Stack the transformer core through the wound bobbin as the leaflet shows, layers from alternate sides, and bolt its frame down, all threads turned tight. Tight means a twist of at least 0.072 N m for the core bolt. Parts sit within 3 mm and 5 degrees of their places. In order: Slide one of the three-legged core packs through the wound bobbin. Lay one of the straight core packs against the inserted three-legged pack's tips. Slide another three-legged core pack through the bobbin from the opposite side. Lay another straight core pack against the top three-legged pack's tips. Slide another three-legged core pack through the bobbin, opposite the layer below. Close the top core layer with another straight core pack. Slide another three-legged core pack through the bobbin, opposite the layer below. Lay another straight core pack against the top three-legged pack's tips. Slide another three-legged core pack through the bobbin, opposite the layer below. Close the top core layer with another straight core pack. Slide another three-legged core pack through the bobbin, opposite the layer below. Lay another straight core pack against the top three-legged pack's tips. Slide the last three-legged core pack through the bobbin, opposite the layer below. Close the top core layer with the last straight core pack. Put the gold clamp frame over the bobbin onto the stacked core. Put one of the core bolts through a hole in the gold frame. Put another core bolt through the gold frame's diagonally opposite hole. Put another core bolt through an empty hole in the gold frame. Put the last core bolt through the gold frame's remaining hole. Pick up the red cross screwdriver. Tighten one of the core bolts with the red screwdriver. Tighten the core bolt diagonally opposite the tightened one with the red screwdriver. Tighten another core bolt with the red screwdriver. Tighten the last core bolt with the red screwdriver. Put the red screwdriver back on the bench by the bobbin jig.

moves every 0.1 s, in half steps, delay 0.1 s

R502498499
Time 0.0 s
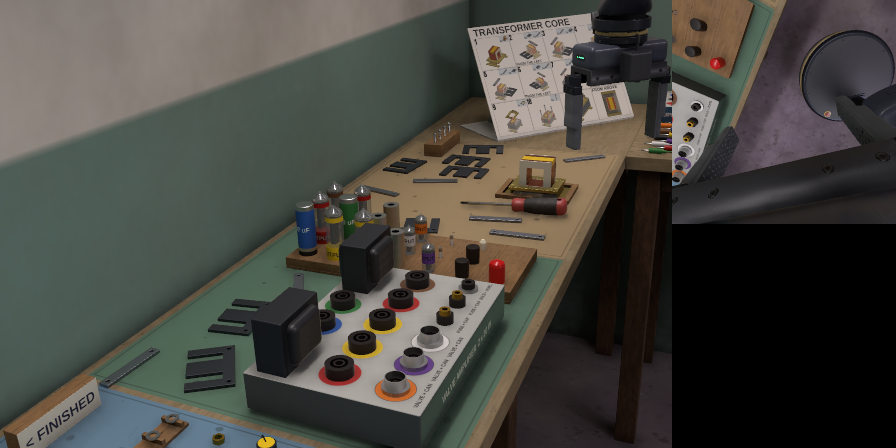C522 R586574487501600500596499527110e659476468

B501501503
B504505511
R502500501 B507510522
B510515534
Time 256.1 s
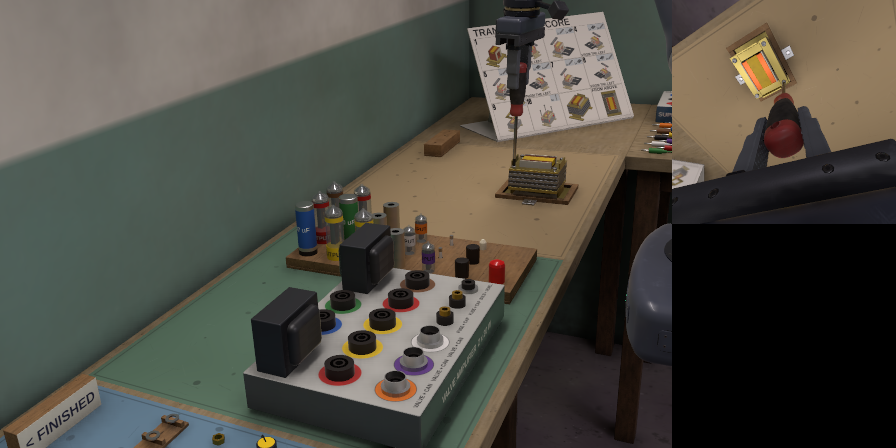C522 R580576600498600501443500418033e604494520

R507472502500416500500
R512482505500402500500
R516492506500392500500
R519498507502390499500
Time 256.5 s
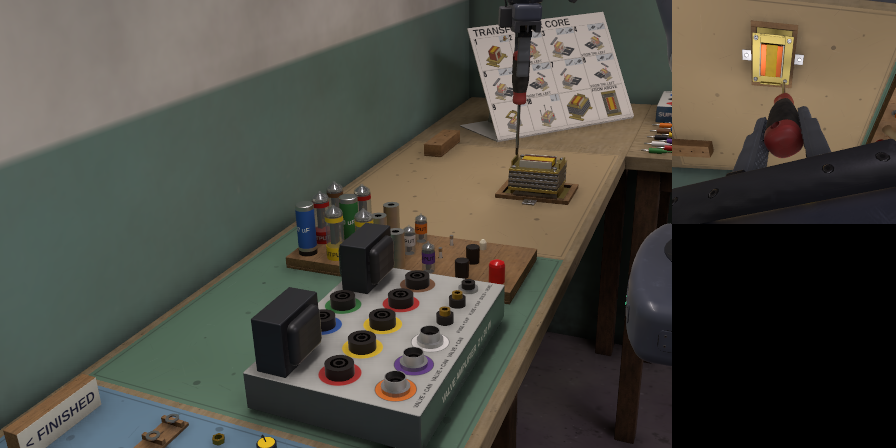C522 R582572601497600499500499400033e605494521

R516500506502392499500
R516498506500390500500
R516498506500388500500
R516500506502388499500
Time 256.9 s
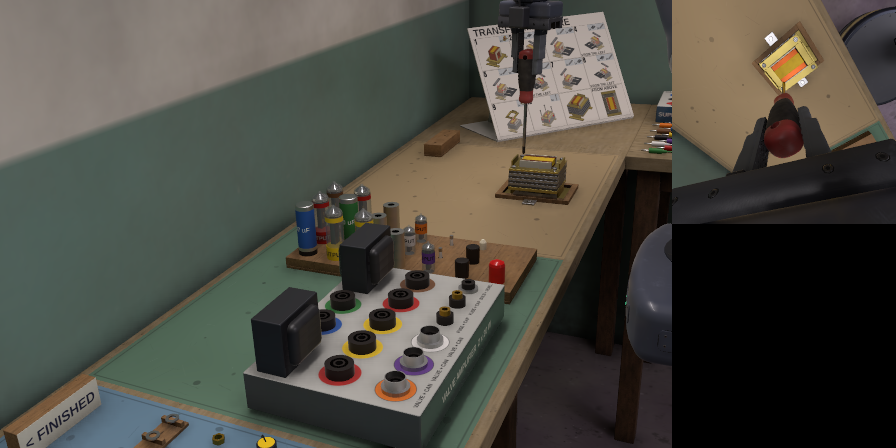C522 R585572603498600497574499432033e606496523

R516500506502390499500
R516498506502390499500
R516498506500390500500
R516498504499390498500
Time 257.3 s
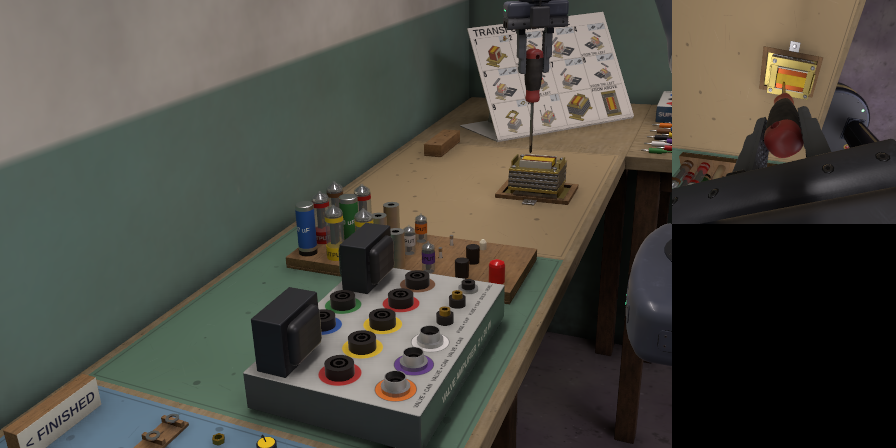C522 R589572604500600497600500508033e607497524

R516498504501390498500
R514498504502390499500
R516498504500388500500
R516500506500388500500
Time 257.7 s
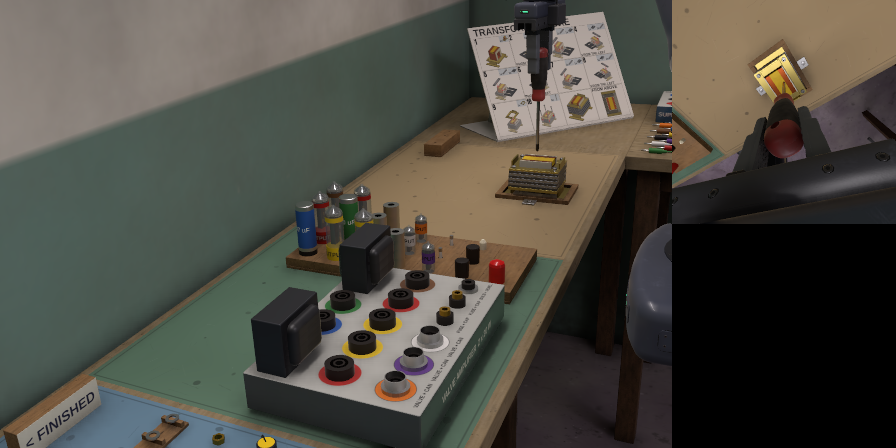C522 R592572606503600498553500585033e607497525

R518500505502390499500
R518498503502390499500
R515496502502390499500
R516498504502390499500
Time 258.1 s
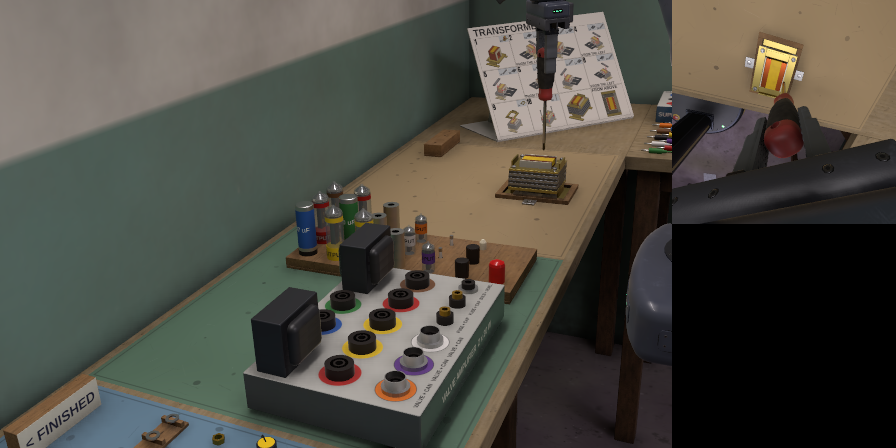C522 R595573607503600501483500598033e609497525

R518498503502390499500
R518498503500390500500
R516498504500394500500
R514500504502408499500
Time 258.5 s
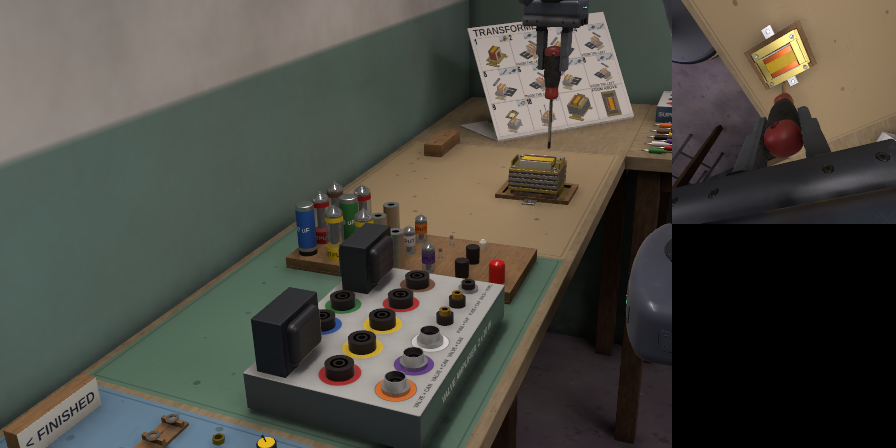C522 R599572608501600502416500555033e611496524

R511498503502428499500
R506498500500460500500
hold
hold
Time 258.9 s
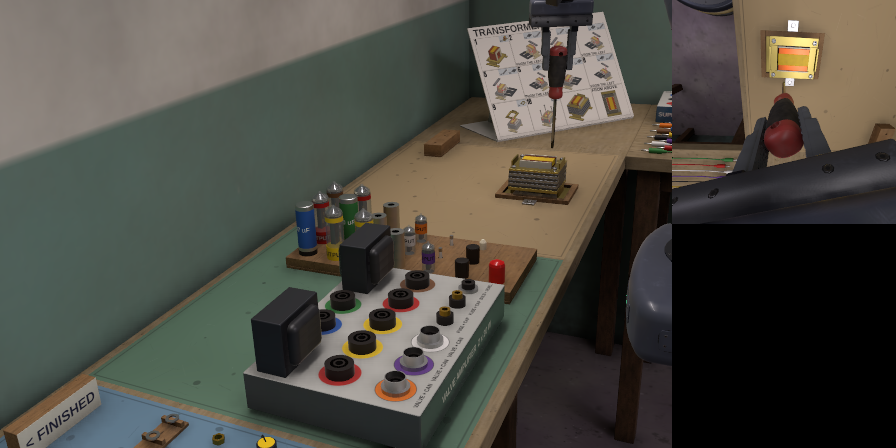C522 R601573609500600503401499514033e612496525

hold
hold
R511500487499500502500
R520504476497500505500
R520512476497500505500
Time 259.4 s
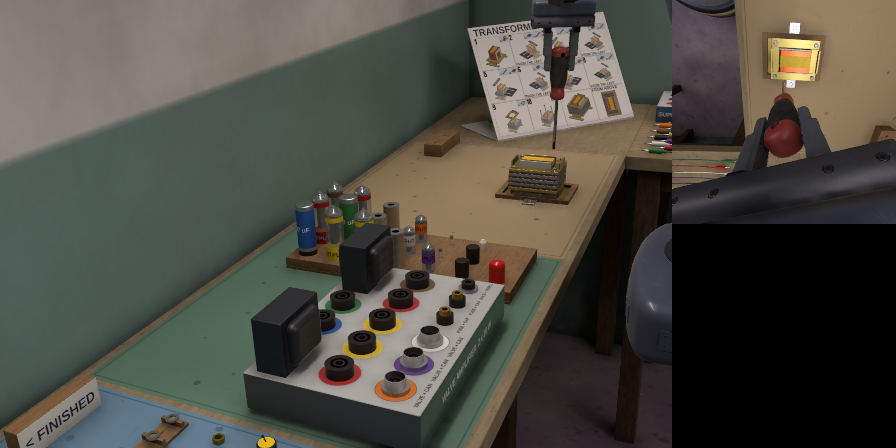C522 R602573608499600502401498514033e612496525

R511518480
R503518489
R501512496502508499500
R500508500500548500500
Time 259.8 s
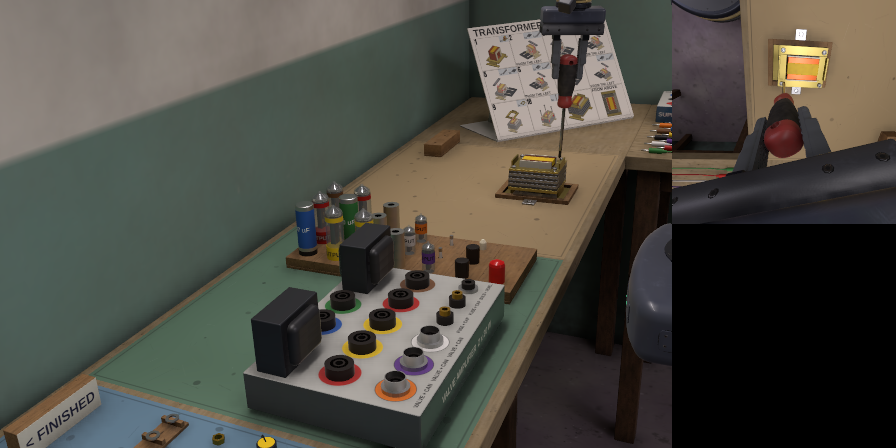C522 R604577604497600501401497515033e614494523

R500502500500594500500
R500500500499614498500
R500498500499616498500
R500498500498618501500
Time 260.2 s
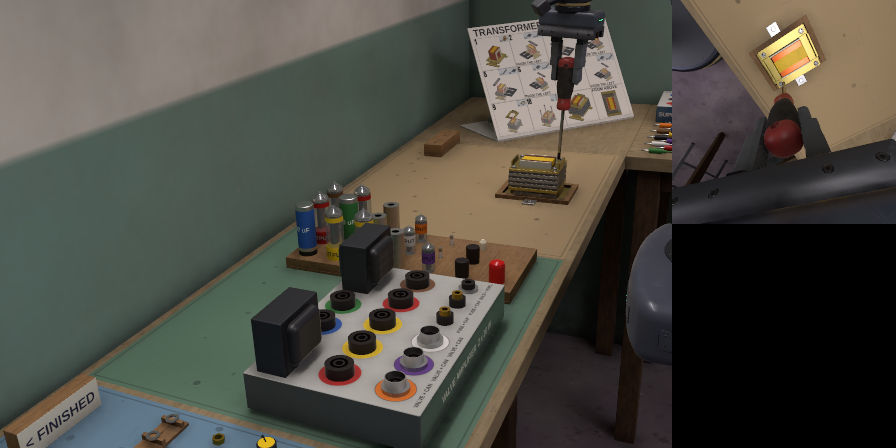C522 R604578605498600503433497574033e614494522

R502498499500620500500
R502498501500620500500
R502498501499618498500
R504498501499618498500
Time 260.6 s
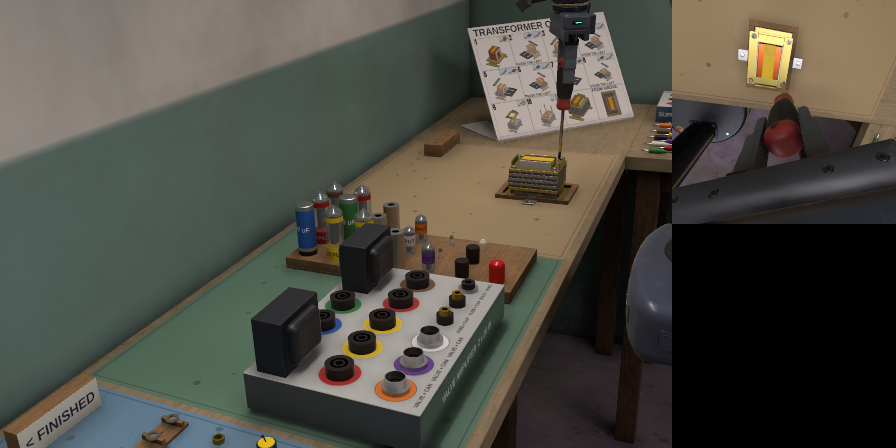C522 R604577605501600502526498596033e613494523

R504498499499618498500
R506498498499620498500
R506498498499620496500
R506498498499620496500
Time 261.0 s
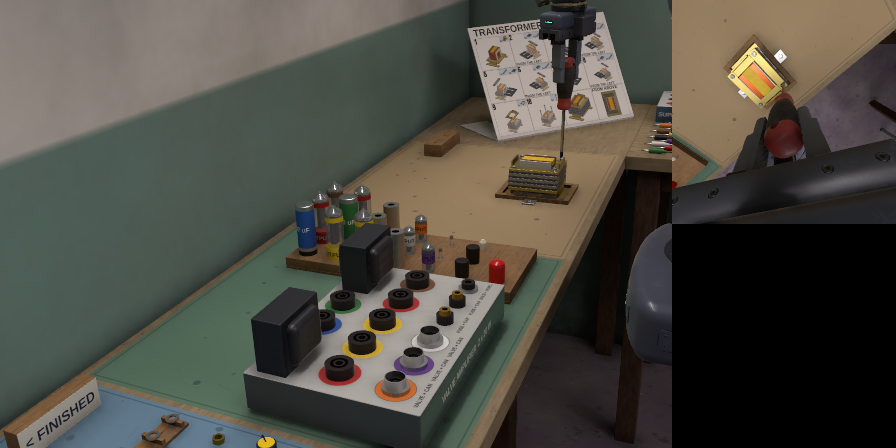C522 R604577605502600501586497551033e613495523

R501500498498620501500
R499500498499620502500
R501498496501618502500
R501498496500618500500
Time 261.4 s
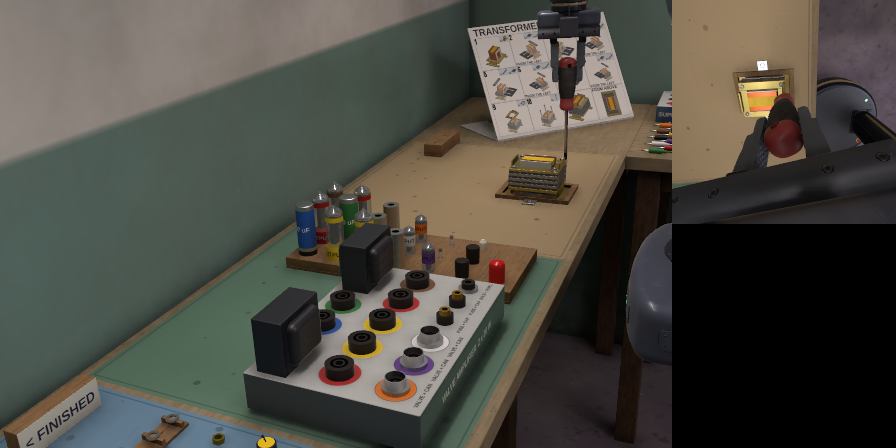C522 R605578605503600498593497464033e613496525

R501498496498620501500
R501498496498618501500
R501498498501620502500
R499498496501620502500
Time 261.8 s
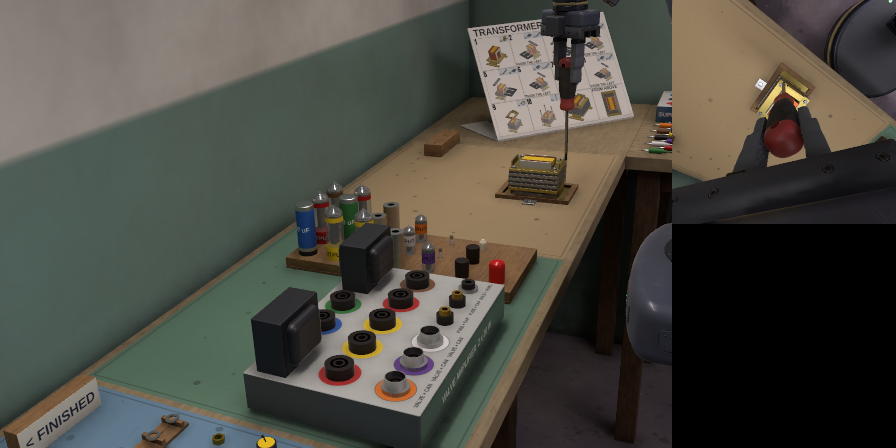C522 R605578605501600496531496405033e613497525

R499498496501618502500
R498498499500618500500
R498498499501618502500
R498498499501618502500
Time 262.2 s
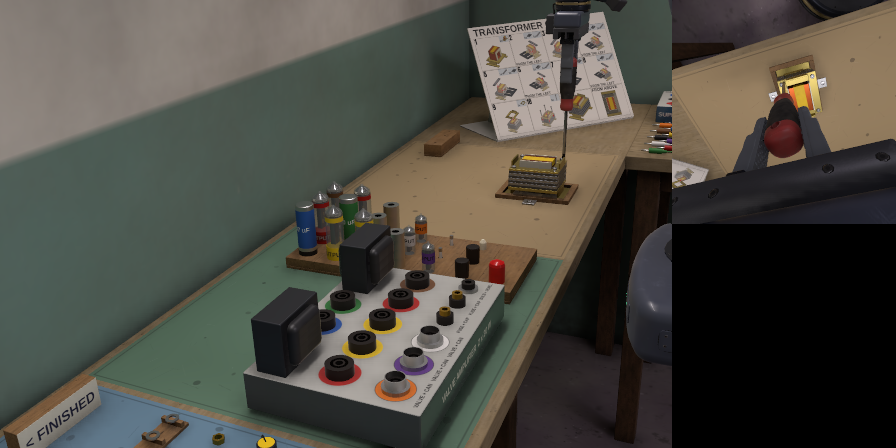C522 R605578604498600497445497416033e614496525

R498498499501610502500
R498498499501570502500
hold
R498498501
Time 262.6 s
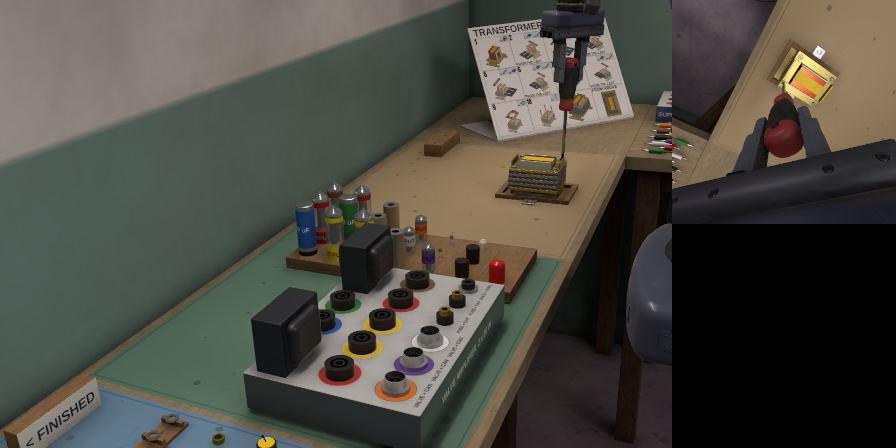C522 R605578604497600499406497466033e614495524

R500498500502500501500
hold
hold
R502482499
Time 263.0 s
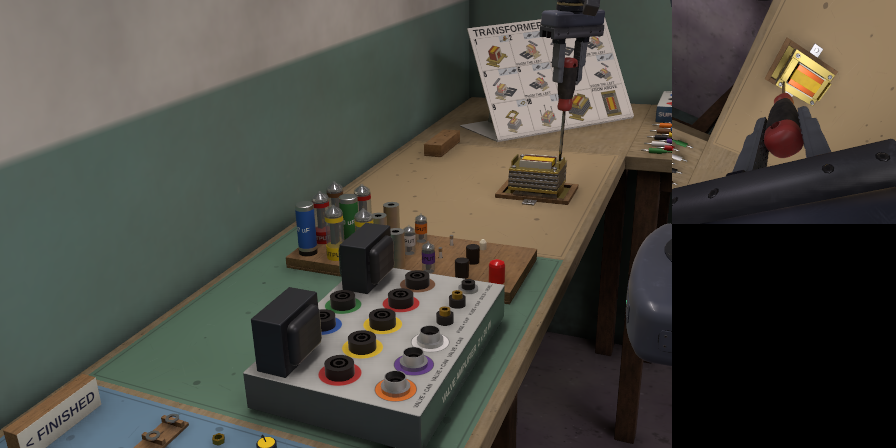C522 R604578604496600499406496466033e614495523

R502468499501494498500
R500470500501464498500
R498482499500432500500
R498492501500406500500
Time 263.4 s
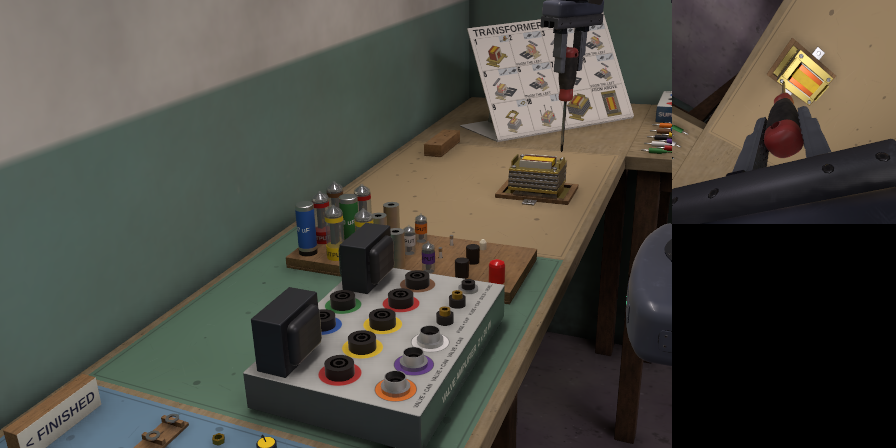C522 R605573605497600499414497449033e614494522

R501498502500392500500
R499500502500386500500
R499498502502384499500
R499498502502384499500
